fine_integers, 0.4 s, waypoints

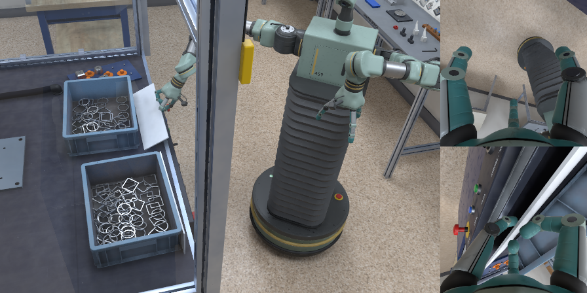R 314 -688 48, 30 -40 -87, 52 -70 50, 10, tips 0 0 147, 17 10 108, -17 9 108. L 481 107 378, 0 0 -100, 0 -100 0, 142, tips 0 82 147, 71 -41 147, -71 -41 147. Base. Camera 1755 118 1363, -69 -24 -68, -37 93 5
31368,-68753,4817,25057,8286,2217,964,0,-13,14651,1661,970,10826,-1670,923,10826,48055,10702,37802,-31405,-25,36,14210,0,8201,14657,7108,-4107,14653,-7108,-4106,14653,0,0,0

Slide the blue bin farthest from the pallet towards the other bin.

33900,-72131,9957,25038,8296,2223,976,0,-41,14643,1662,971,10827,-1670,925,10826,48034,10702,37806,-31406,-19,30,14210,0,8201,14657,7107,-4107,14653,-7108,-4106,14653,-3,2,-2
